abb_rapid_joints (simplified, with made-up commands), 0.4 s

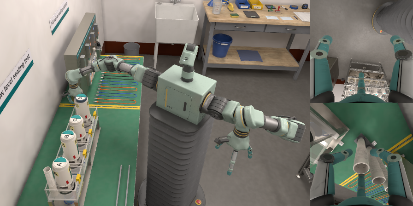R joints 121 106 -134 65 114 -87 118, 179 -763 165, 0 -1 -100, -65 -76 1, 50, tips 0 -33 147, 28 17 147, -28 16 147. L joints 152 75 -115 118 -120 149 -120, 303 399 527, 0 0 -100, -26 -97 0, 142, tips 0 82 147, 71 -41 147, -71 -41 147. Torso joints 493. Base. Camera 1158 539 1447, -65 -42 -63, -57 82 5
T_ROB_R: MoveAbsJ [120.8,105.6,-134.1,64.7,113.9,-87.4,118.3], v10, fine, tool0;
T_ROB_R: g_MoveTo 49.7;
T_ROB_R: Set_thumb [0.0,-33.0,146.9];
T_ROB_R: Set_index [28.3,16.5,146.8];
T_ROB_R: Set_middle [-28.3,16.5,146.8];
T_ROB_L: MoveAbsJ [151.9,74.8,-115.2,118.1,-120.1,148.7,-119.7], v10, fine, tool0;
T_ROB_L: g_MoveTo 142.1;
T_ROB_L: Set_thumb [0.0,82.0,146.6];
T_ROB_L: Set_index [71.1,-41.0,146.5];
T_ROB_L: Set_middle [-71.1,-41.0,146.5];
Set_torso [493.3];
Set_base [0.0,0.0,0.0];

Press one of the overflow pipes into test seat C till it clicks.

T_ROB_R: MoveAbsJ [120.8,105.6,-134.1,64.7,113.9,-87.3,118.2], v10, fine, tool0;
T_ROB_R: g_MoveTo 23.9;
T_ROB_R: Set_thumb [0.0,-19.1,146.9];
T_ROB_R: Set_index [17.3,10.5,146.8];
T_ROB_R: Set_middle [-17.3,10.5,146.8];
Set_base [-0.1,0.0,0.0];
